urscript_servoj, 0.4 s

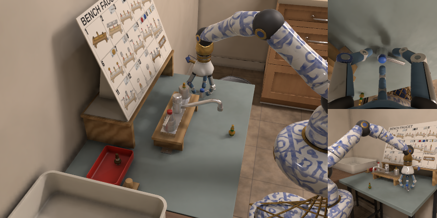R joints 11 46 -30 84 26 58 110, 517 -272 33, 0 2 -100, -93 -37 0, 52, tips 0 -34 146, 29 18 146, -29 17 146. Torso joints 461. Base. Camera 463 954 871, 14 -78 -61, -99 -17 -2
servoj([0.2005, 0.7971, -0.5311, 1.4745, 0.4595, 1.0074, 1.9142])
rq_move(161)
set_thumb([0.000, -0.034, 0.146])
set_index([0.029, 0.018, 0.146])
set_middle([-0.029, 0.017, 0.146])
set_torso([0.461])
set_base([0.000, 0.000, 0.0000])

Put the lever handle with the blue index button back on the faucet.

servoj([0.2043, 0.8117, -0.5238, 1.4864, 0.4691, 0.9799, 1.9063])
rq_move(163)
set_thumb([0.000, -0.032, 0.146])
set_index([0.028, 0.017, 0.146])
set_middle([-0.027, 0.016, 0.146])
set_base([0.000, 0.000, -0.0001])
